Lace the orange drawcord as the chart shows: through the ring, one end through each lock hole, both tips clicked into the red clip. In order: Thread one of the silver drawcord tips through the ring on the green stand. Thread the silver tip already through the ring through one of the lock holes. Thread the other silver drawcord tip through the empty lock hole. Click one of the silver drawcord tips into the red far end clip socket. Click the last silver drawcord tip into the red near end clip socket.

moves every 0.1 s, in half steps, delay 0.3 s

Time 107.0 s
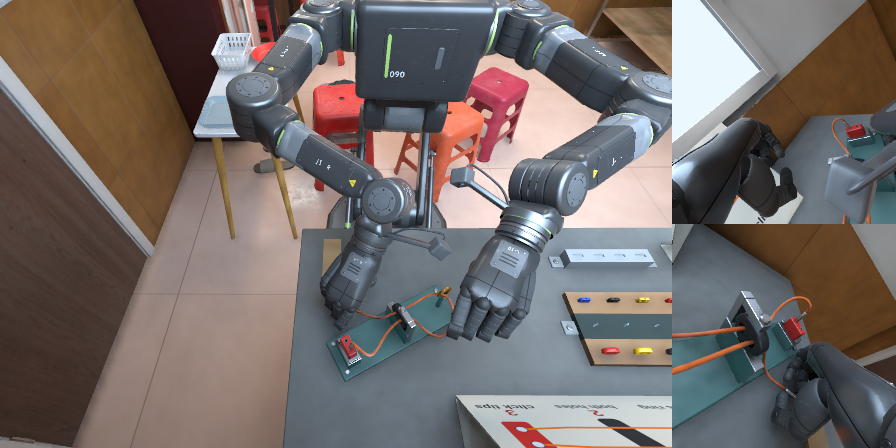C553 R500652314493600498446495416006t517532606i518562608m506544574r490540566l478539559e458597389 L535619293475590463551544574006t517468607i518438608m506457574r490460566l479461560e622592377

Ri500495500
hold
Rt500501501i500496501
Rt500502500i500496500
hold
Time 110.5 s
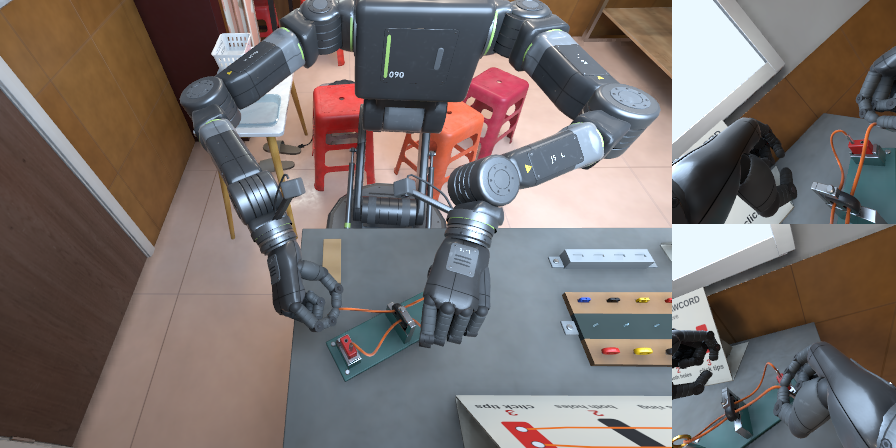C553 R496629303581554477471501404000t518539607i519552608m507544566r490542559l478540553e429609408 L525622292486588455531548582006t517468607i518438608m506457574r490460566l479461560e610596374

R508488485488494459500
R508488485488494459500
R509492482490494467500t500505498m500500499r499500499
R511500478492496477500t500504498m500501498r499500498l500501499
R513504482
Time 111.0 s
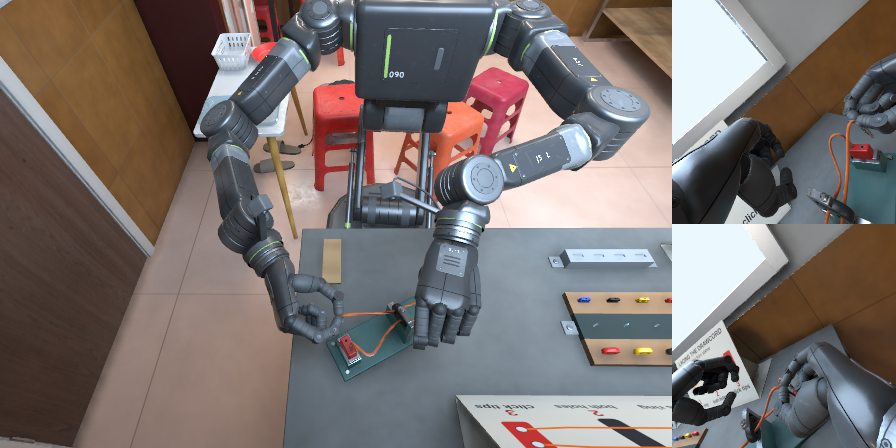C553 R498626298596519478477500403000t518539607i519552608m507544567r490542559l478540554e437627408 L523623291488588454529548583006t517468607i518438608m506457574r490460566l479461560e606596373

R510502493498500496500m499500500r500500499
Rm500499501r500500501l501499501
hold
hold
hold
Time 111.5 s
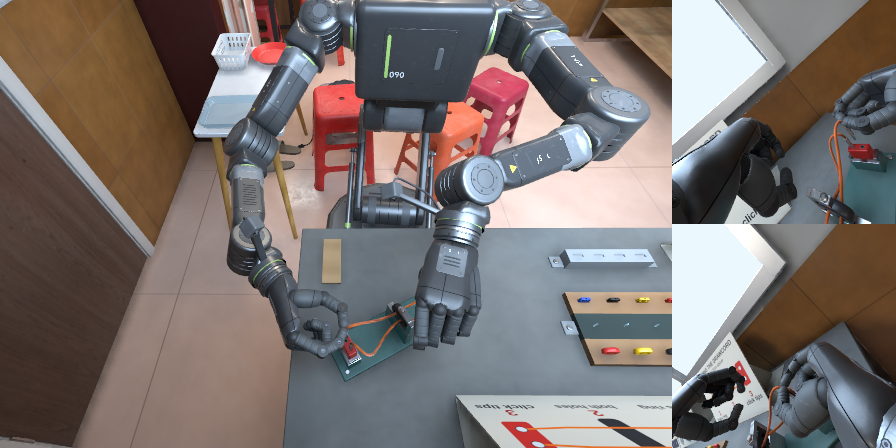C553 R499626294597508479479499402000t518539607i519552608m506544566r490542558l478541553e445632405 L523623291488588454529548583006t517468607i518438608m506457574r490460566l479461560e606596373

hold
R504498503m500500501 L503498501
L505498502
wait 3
R503502505504500500500
R505506509509500500500
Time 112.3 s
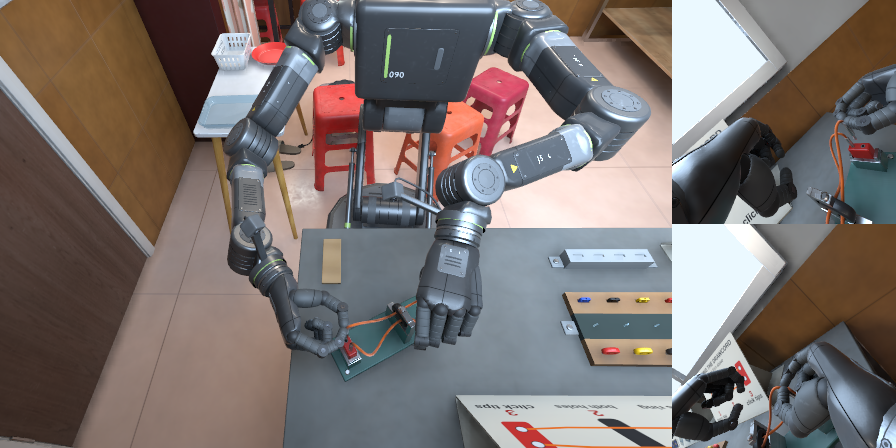C553 R499626294597508479479499402000t518539607i519552608m507544567r490542559l479540554e445633405 L524623291488588453529548583006t517468607i518438608m506457574r490460566l479461560e607596373

R502508508509500500500
R501508506509500500500
R501508502
R502504499
hold
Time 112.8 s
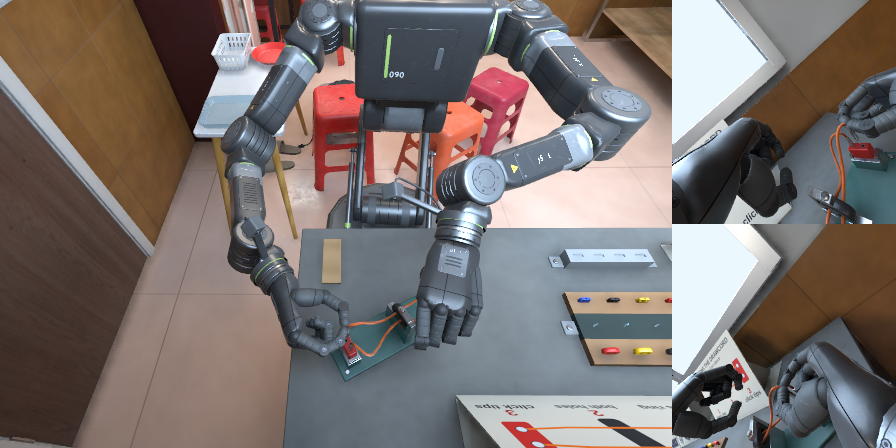C553 R500627295597509479479504402000t518539607i519552608m507544567r490542559l479540554e444632406 L524623291488588453529548583006t517468607i518438608m506457574r490460566l479461560e607596373

hold
hold
R501498502
R498500501
R500502500
R500502500
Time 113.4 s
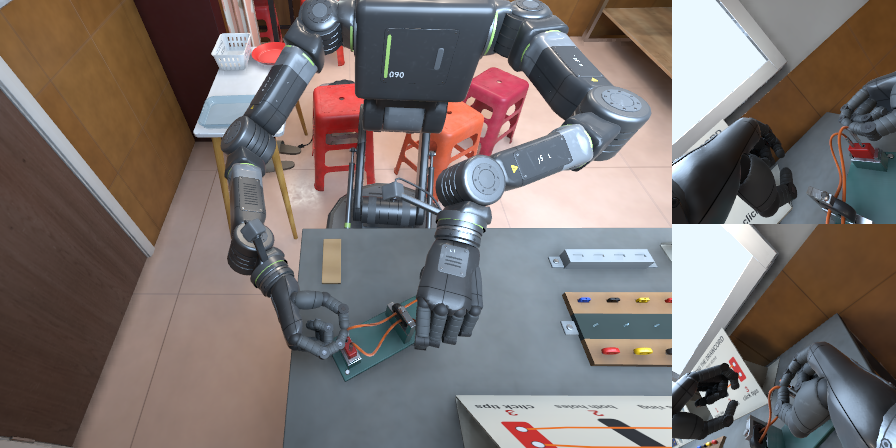C553 R499629295597509479479506402000t518539607i519552608m507544567r490542559l479540554e444632406 L524623291488588453529548583006t517468607i518438608m506457574r490460566l479461560e607596373

R500502500
R501502502
hold
hold
R501498502
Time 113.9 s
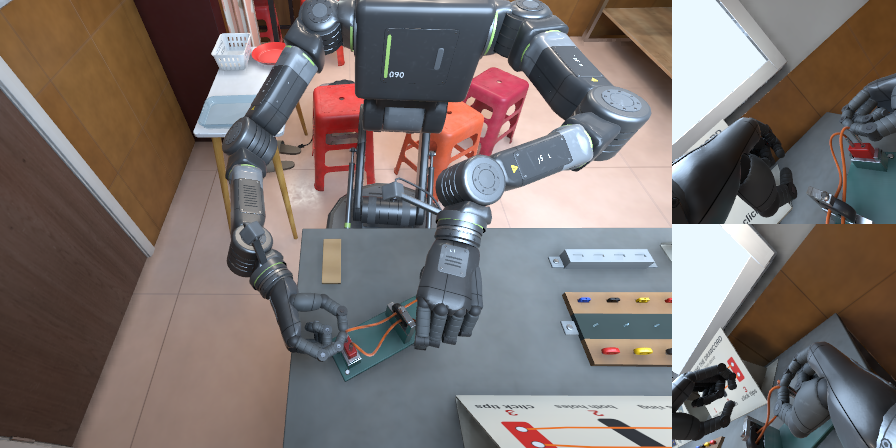C553 R499630294597509479479506402000t518539607i519552608m507544567r490542559l479540554e445632406 L524623291488588453529548583006t517468607i518438608m506457574r490460566l479461560e607596373

hold
hold
hold
R504502503496500505500
R504506503491500509500
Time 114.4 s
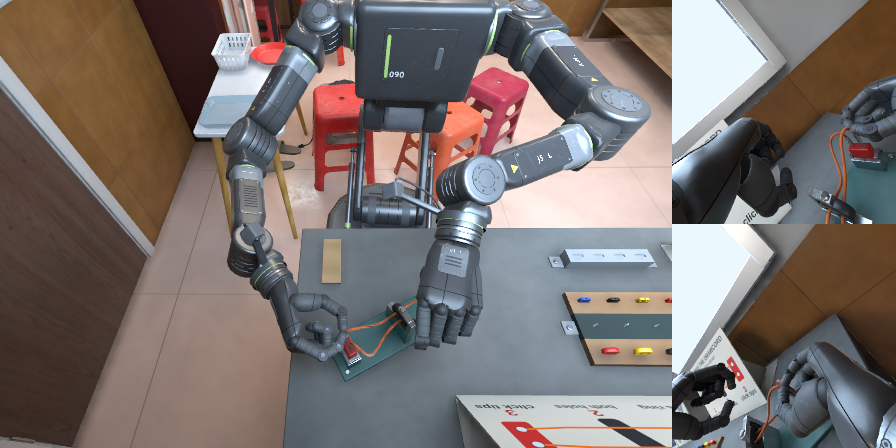C553 R499630294597509479479506402000t518539607i519552608m507544567r490542559l479540554e445632406 L524623291488588453529548583006t517468607i518438608m506457574r490460566l479461560e607596373

R504508503489500510500
R503510501491500509500m500501499
R501510502494500505500t500505497i501495497m500501498r500500499l500501499
R501506502497500504500t500506497r500501498
Ri501494497m500500497l500501498
Rt499507496r500501498
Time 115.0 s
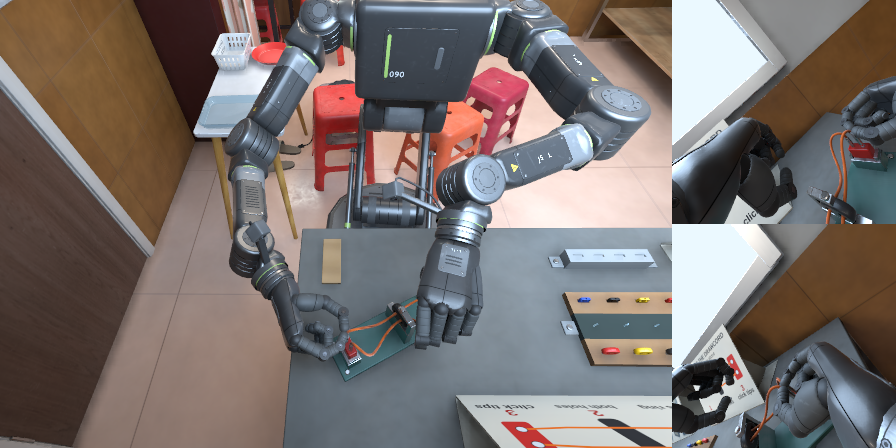C553 R499631295597513479479498402000t518539607i519552608m507544567r490542559l479540554e446633406 L524623291488588453529548583006t517468607i518438608m506457574r490460566l479461560e606596373

Ri500493496
hold
Rm500501499r500500499
Rt500505498i501496498m500501500
Rm500500502r500499501l501500501
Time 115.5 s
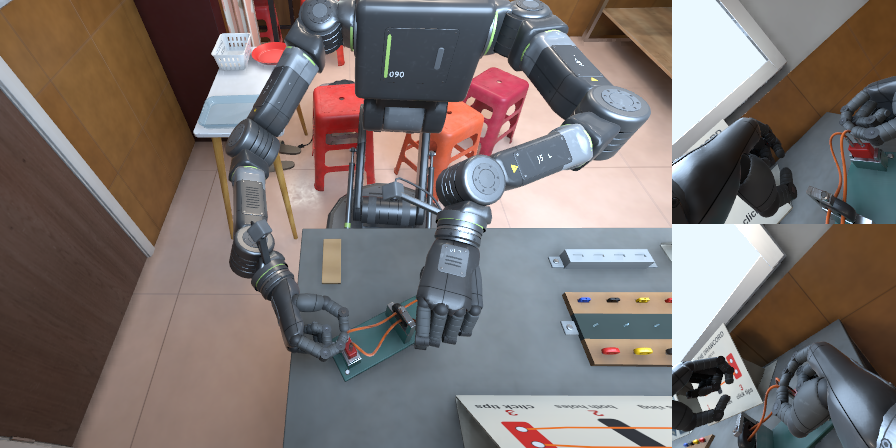C553 R499631294597514478479497402000t519539607i520552608m507544563r490543557l478541552e446633406 L524623291488588453529548583006t517468607i518438608m506457574r490460566l479461560e606597373

R502508504m500499503r500499502l501499502
R502512504m500499503
R502518504
R501522502
R501524502
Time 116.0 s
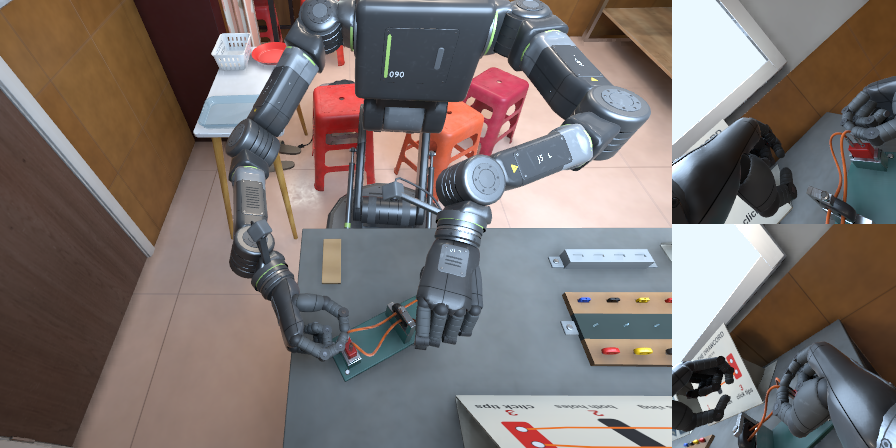C553 R499631295597514478479497402000t519539607i519552608m507544565r490542558l479541553e446634406 L524623291488588453529548583006t517468607i518438608m506457574r490460566l479461560e606597373

R501524502
R501522502t499506497i500495497
R501518502i501494497m500500499l500501500
R499514503t500507496m500500498r500501499l500501499
R499510503m500501498r500501498
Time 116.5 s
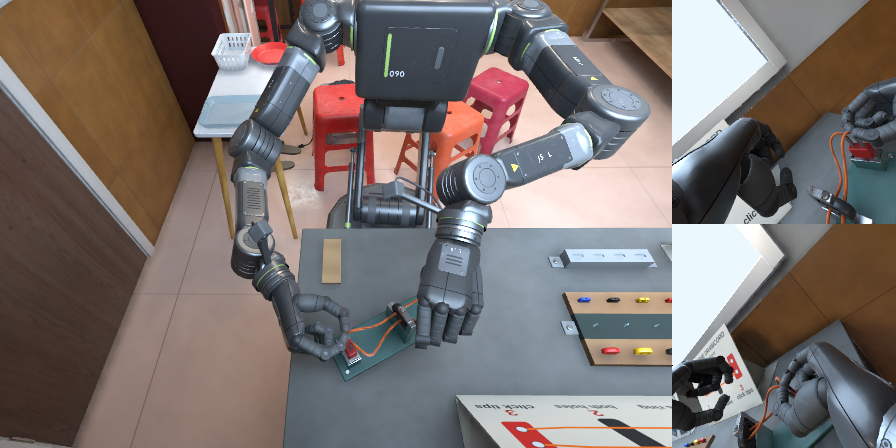C553 R500632295597514478479496402000t519539607i520552608m507544566r490542558l479540553e447634405 L524623292487588453529548583006t517468607i518438608m506457574r490460566l479461560e606597373

R499508503i500494496m500501498l500501498
R502506504
Rm500500499r500500499 L501496502
hold
hold
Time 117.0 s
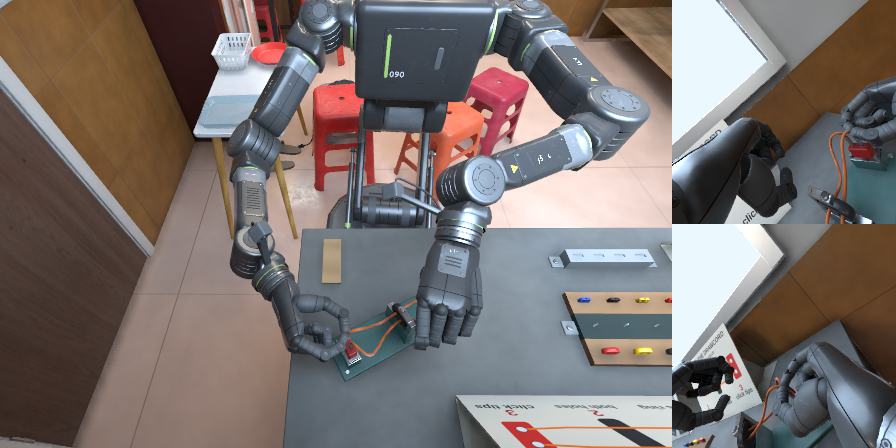C553 R500631294597514478479497402000t518539607i519552608m507545564r490543557l478542552e446634405 L524623291488588454529548583006t517468607i518438608m506457574r490460566l479461560e606597373

hold
R499514503
R499518503
R499524503
R499528503
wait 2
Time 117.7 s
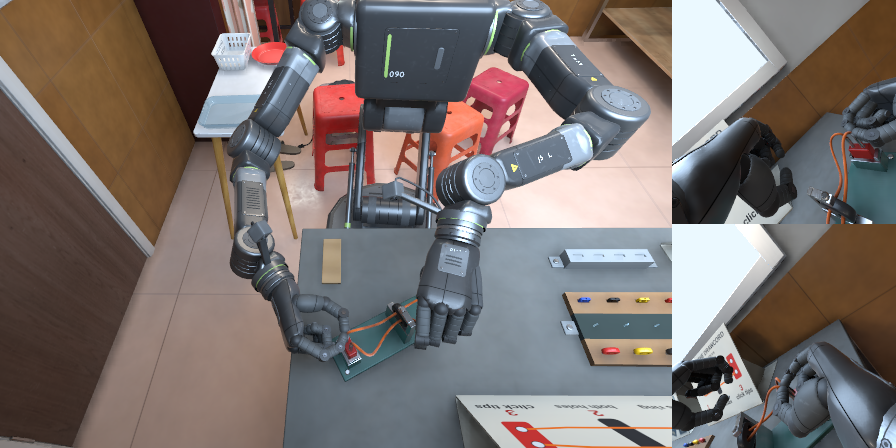C553 R499632294597514478479496402000t519539607i519552608m507545563r490543556l478542551e446634406 L524622291487588453529548583006t517468607i518438608m506457574r490460566l479461560e606596373

hold
hold
R501514502
R501508502
R502502504
R500498504
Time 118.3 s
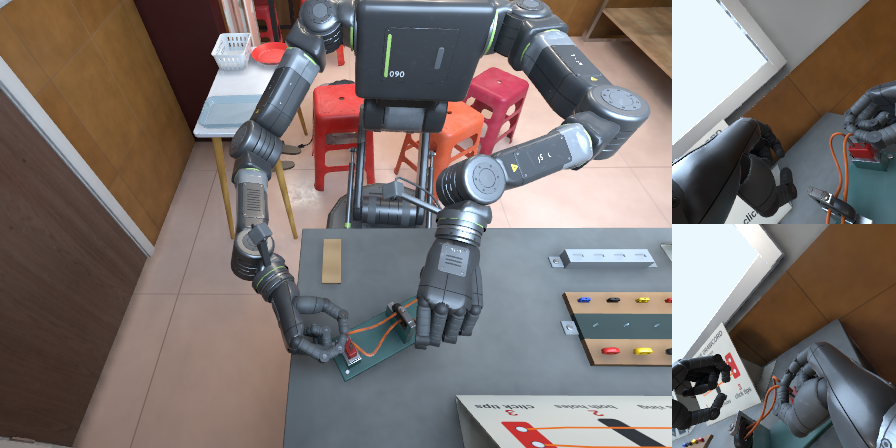C553 R499633294597514478479496402000t519539607i519552608m507545563r490543556l478542551e447635406 L524623291487588453529548583006t517468607i518438608m506457574r490460566l479461560e606597373

hold
hold
R502498504
hold
hold
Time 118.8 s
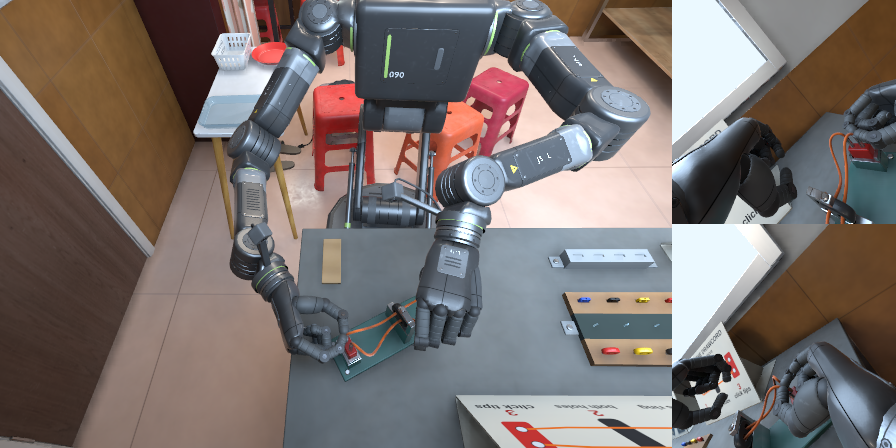C553 R499633294597515479479497402000t518539607i519552608m507545563r490543556l478542551e446634406 L524623291488588454529548583006t517468607i518438608m506457574r490460566l479461560e606597373

R501496502t500504498i501496498
R501494502i501497498m500500501r500500501l501499501
Rm500499502r500499502l501499502
Rm500499503
Ri500497498r500499502
Rl500500501
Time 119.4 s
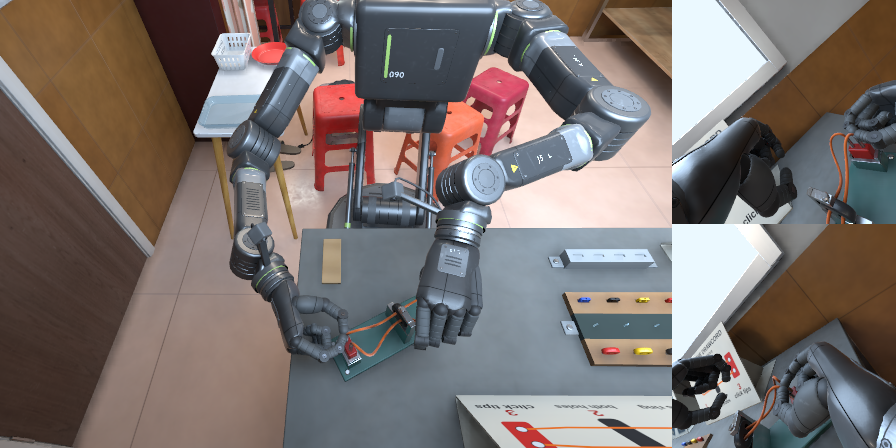C553 R499633294597515479479497402000t519539607i519552608m507545563r490543556l478542551e446634406 L524623291488588453529548583006t517468607i518438608m506457574r490460566l479461560e606596373

Ri500496498
Rt500505498i501495498r500501499
Rt500505497i501495497m500501499l500500499
Rt500506497i501494497m500501498r500501498l500501498
Rt500507496i501494496r499501498
Rt500506497i501495497r499500499l500500499
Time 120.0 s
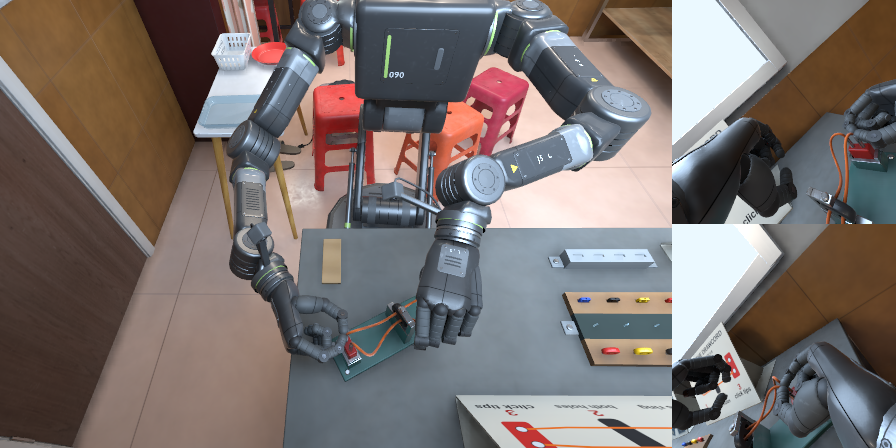C553 R499633294597515478479497402000t518539607i519552608m507544565r490542558l478541553e446634406 L524623291488588453529548583006t517468607i518438608m506457574r490460566l479461560e606596373

Rt500500498i500502498m500500502r500498503l501498502
Rt499493499i499510499m500499507r500499504l501497504
Rt499490501i498512500m499499509r500498507l500499505
Rt500490502i499511501l500499503
Rt500495500m500499503r500499505l500500502
Ri500502500m500500502r500500502l501500502
Rr500500502
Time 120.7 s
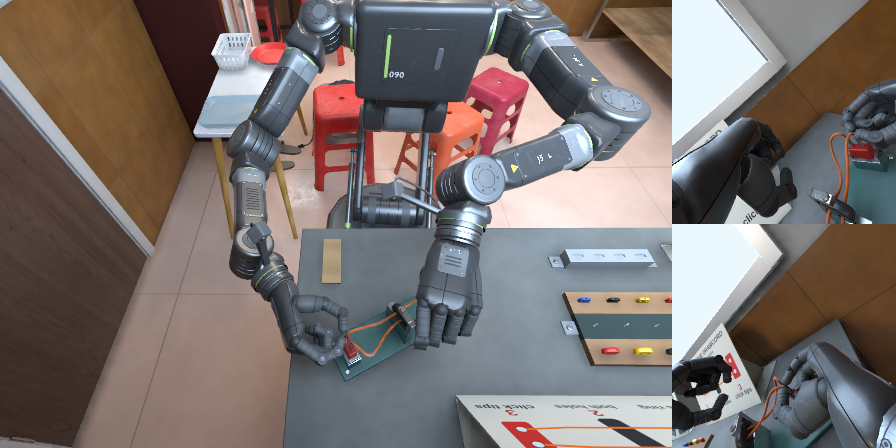C553 R499632294597514478479497402006t517532607i518562608m506544572r490541562l478539556e446634406 L524623291488588453529548583006t517468607i518438608m506457574r490460566l479461560e606596373

R494494505l501500502 L507492510e507490501
R480490508e487492505 L519482524504502500500
R463482515501502502500i500499500l500500501e471486513 L529472534506504499500
R452476525502504508500e453478522 L532470540507504501500
R448466539504508516500e430462534 L529470539507504501500
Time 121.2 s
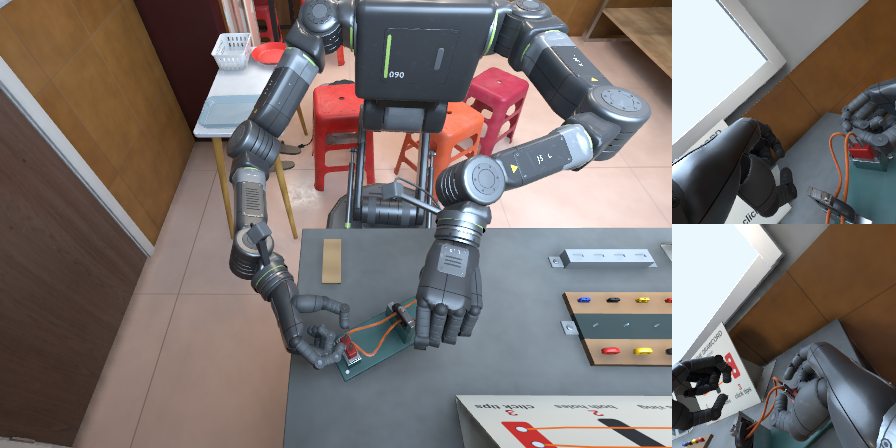C553 R499632294597515479479497402010t518529606i518565608m506544574r490540566l479539558e446634406 L524623292488588454529548583006t517468607i518438608m506457574r490460566l479461560e607596373

R445458551506510524500e411438546 L529470539508504498500
R447454559506512529500 L531470538508504498500
R449456563507514530500 L531470538506504499500
R449456563510516531500 L531472538507504501500
R451454562510516531500 L531472538509504500500
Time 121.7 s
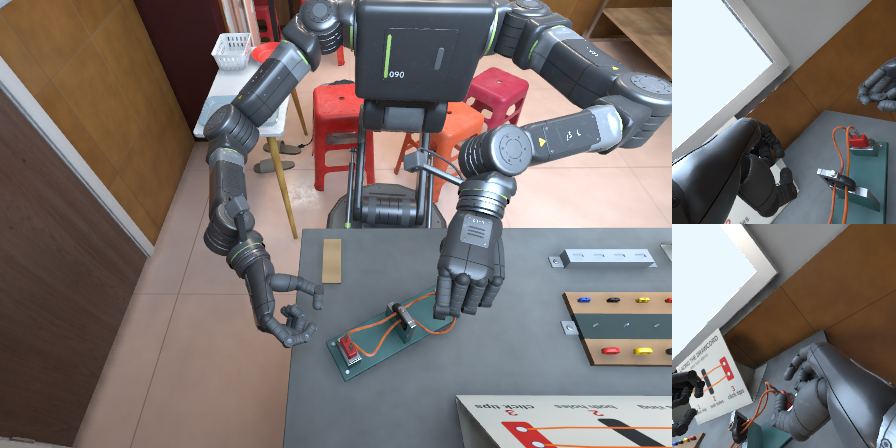C553 R487627301594524474474497403010t518529606i518565608m506544574r490540566l479539559e432626413 L531616300486590459532543584006t517468607i518438608m506457574r490460566l479461560e617591375

R461462550509512525500 L527476531
R480478526 L516484517504502498500
hold
R502498499500500500500 L502500499
R503498501
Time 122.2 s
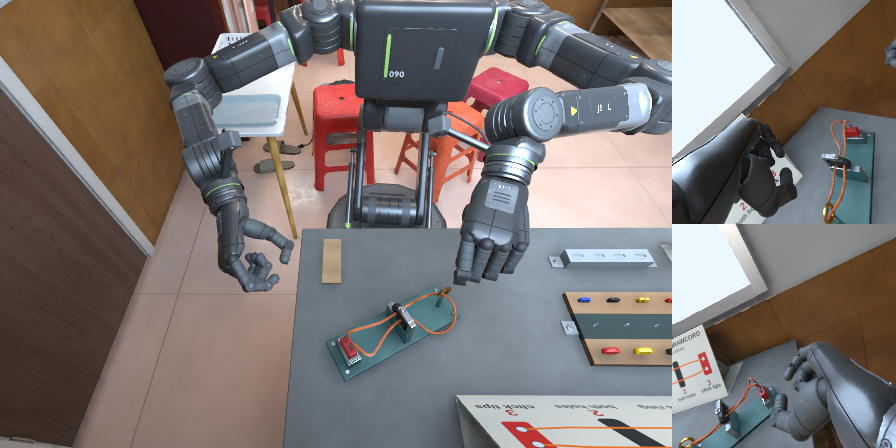C553 R474617316580549465463496407010t518529606i518564608m506544574r490540566l479539559e415607427 L538609310486592464535538586006t517468607i518438608m506457574r490460566l479461560e626587379

hold
hold
hold
hold
hold
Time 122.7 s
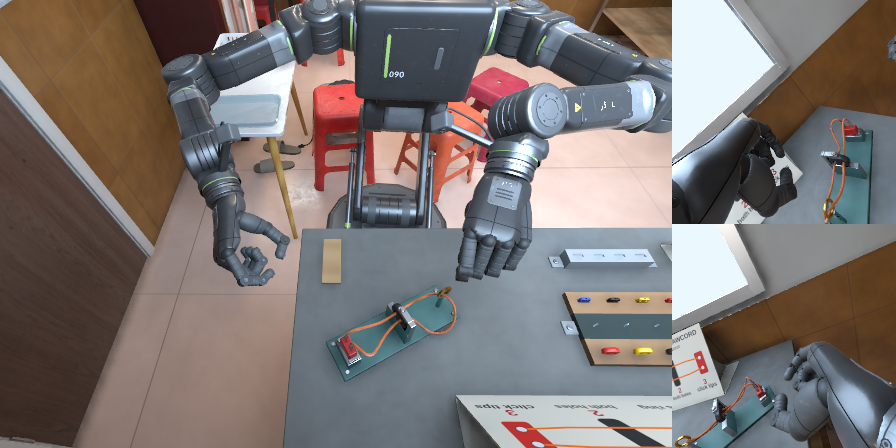C553 R473617316580549465463496407010t518529606i518564608m506544574r490540566l479539559e414607428 L538610310486593465535537586006t517468607i518438608m506457574r490460566l479461560e626587378

hold
hold
hold
hold
hold
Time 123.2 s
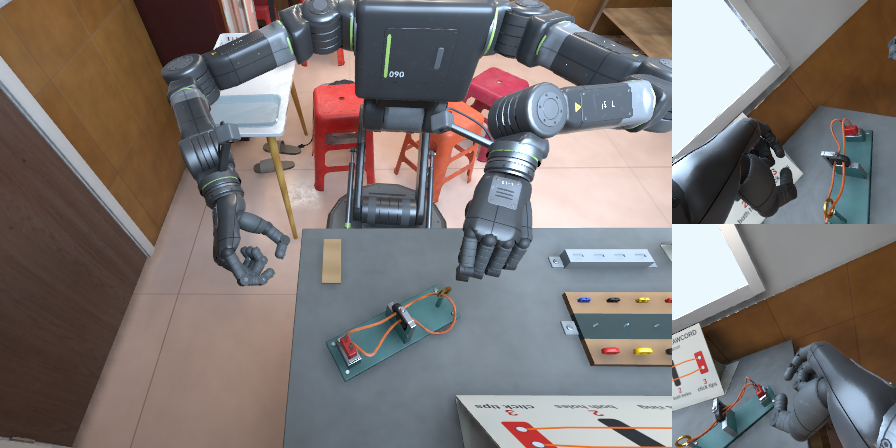C553 R473617316580549466463496407010t518529606i518564608m506544574r490540566l479539559e415607427 L538610310486593465535537586006t517468607i518438608m506457574r490460566l479461560e626587378

hold
hold
hold
hold
hold
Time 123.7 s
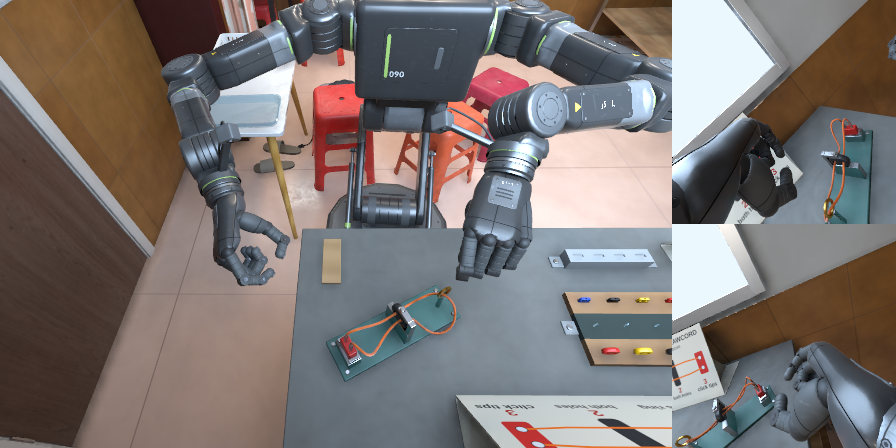C553 R473617316580549466463496407010t518529606i518564608m506544574r490540566l479539559e415607427 L538610310486593465535537586006t517468607i518438608m506457574r490460566l479461560e626587378

done
